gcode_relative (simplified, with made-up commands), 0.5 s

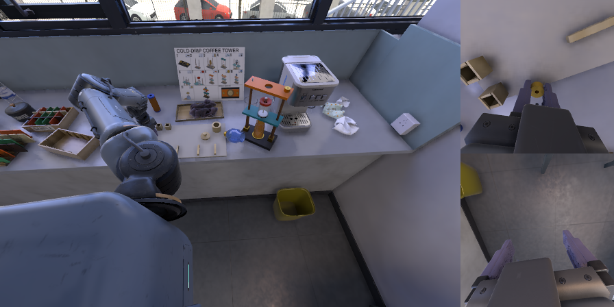R 530 -256 947, 0 0 -100, 0 -100 0, 94. L -195 776 1001, 0 0 -100, -63 -77 0, 24. Base. Head 81 55. Camera 172 71 1717, 9 57 -82, 99 -16 0

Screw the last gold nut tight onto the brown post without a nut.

T2 G91 G1 X70.7 Y-3.7 Z65.1 A-0.1 B0.1 C16.7 S13.9
